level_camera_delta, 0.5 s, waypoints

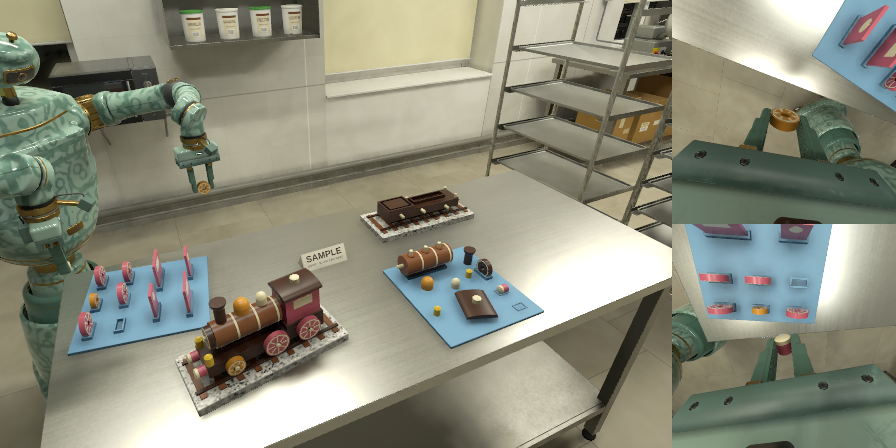R -587 540 737, 0 100 0, 53 0 -85, 20. L -388 540 1109, 0 100 0, -85 0 -53, 37. Base. Camera 719, -1 52 85, 100 1 0

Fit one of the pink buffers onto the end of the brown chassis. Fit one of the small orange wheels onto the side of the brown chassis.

R500500500500500500496 L500500500500500500496 B529530497
